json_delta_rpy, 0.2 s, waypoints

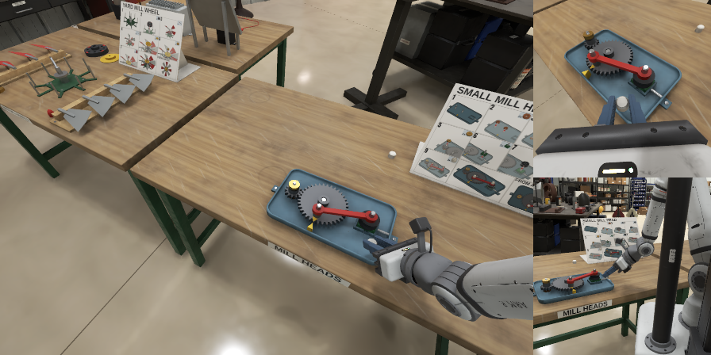R 317 383 88, 7 75 -66, 100 -9 -1, 23. Base. Head 65 49. Camera -44 221 669, 28 60 -75, 91 -42 0

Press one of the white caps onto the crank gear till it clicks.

{"arm": {"position": {"x": -26.4, "y": 44.9, "z": 16.0}, "rotation": {"roll": 0.5, "pitch": -0.3, "yaw": 0.9}, "grip": 0.11}, "base": {"forward": 0.2, "left": 0.1, "turn_left": 0.0}}
